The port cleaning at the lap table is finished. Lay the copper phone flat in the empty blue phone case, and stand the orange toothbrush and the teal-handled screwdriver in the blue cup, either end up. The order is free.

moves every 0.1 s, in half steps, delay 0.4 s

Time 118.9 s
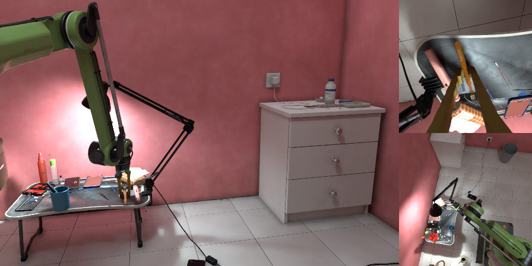C513 R413652589495597525402500480009e395476521

R498484499
R497468501
R496454501499502502500
R482450498497512509500
R463454496496522520500
R441462493491534528500
R421470491485542539500
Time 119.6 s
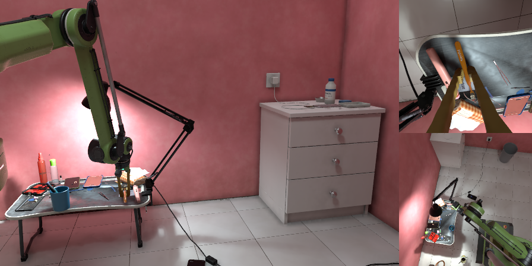C513 R413649589495597525402500480009e395472521

R409474489479548546500
R403470487473552550500
R400464484467552548500
R401460482463550549500
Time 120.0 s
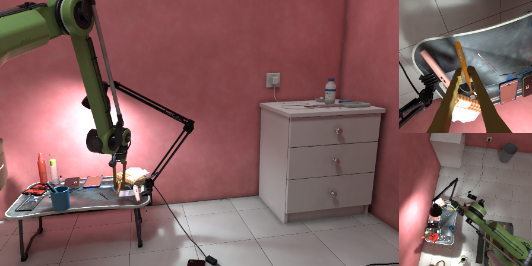C513 R405640588486596523401487496009e393464519

R401454480459546547500
R406448477455544546500
R408440474449540544500
R413434471444536542500
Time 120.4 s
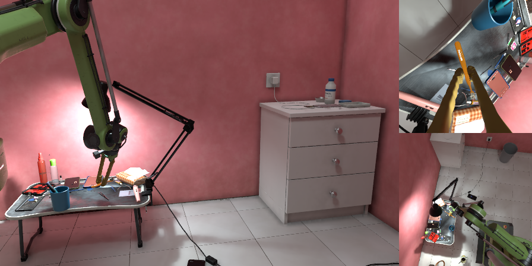C513 R385633585462591515417459537009e390462519

R418428468440532541500
R425426467439528539500
R437430468441522531500
R453438472449516525500
